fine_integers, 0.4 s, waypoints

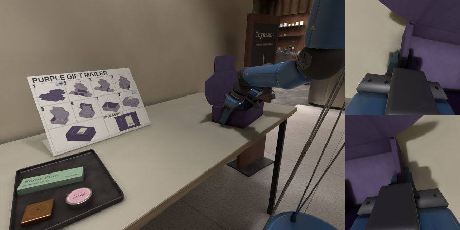R 466 -198 24, 42 3 -91, 7 -100 0, 13. L 450 39 23, 40 2 -92, 6 -100 1, 24. Base. Camera -7 816 335, 69 -66 -31, -70 -71 -3
46624,-19757,2422,-30538,-1110,-6770,1343,44980,3895,2267,-30675,-997,-6378,2355,0,0,0

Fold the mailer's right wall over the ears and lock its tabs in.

46943,-19635,984,-30244,-1071,-7863,2440,45130,3889,1580,-30564,-1053,-6522,2355,-1,10,5
